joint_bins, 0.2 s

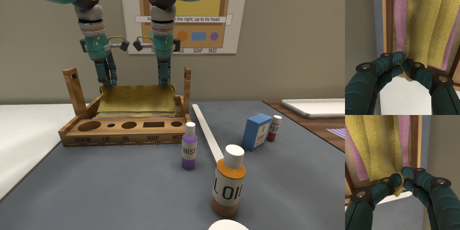R joints 105 27 -77 48 77 -75 51, 697 -63 873, 29 -3 -96, 95 -10 29, 0, tips 0 -10 147, 12 6 147, -12 7 148. L joints 101 32 -71 47 -102 73 -148, 714 112 872, 28 -3 -96, -95 9 -28, 0, tips 0 9 147, 12 -5 148, -12 -6 147. Torso joints 431. Base. Head -9 26. Camera 194 -14 998, 89 -14 -43, -15 -99 0

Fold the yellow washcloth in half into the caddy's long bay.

128 127 128 126 127 129 127 0 128 128 128 128 128 128 128 128 128 127 127 128 127 127 126 128 0 128 128 128 128 128 128 128 128 128 128 128 128 128 128 128
